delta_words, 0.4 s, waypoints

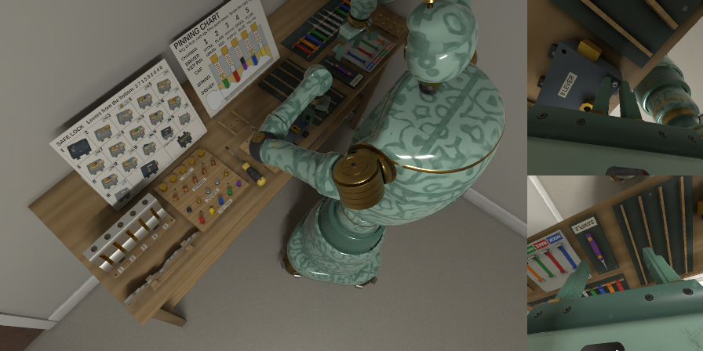R 338 903 961, 0 100 0, -75 0 -66, 83. L 203 1033 751, 0 100 0, 95 0 -30, 15. Base. Camera 1950, 4 89 45, 100 -4 0

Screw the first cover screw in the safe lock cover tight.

R right 0 L right 0 ccw 56 B500500500
